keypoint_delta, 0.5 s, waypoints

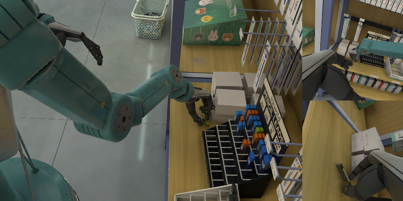R 166 747 651, 30 91 -30, 72 0 70, 8, tips 15 30 124, 15 62 125, 6 44 74. L -200 562 692, 28 57 -77, -93 -3 -36, 96, tips 15 12 123, 21 -106 124, 4 -106 125. Camera 1182, 0 71 70, 100 0 0

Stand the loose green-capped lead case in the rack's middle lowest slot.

R501503500503500503492500492t501507500i501494500m500500501 L500500500499501500499501500
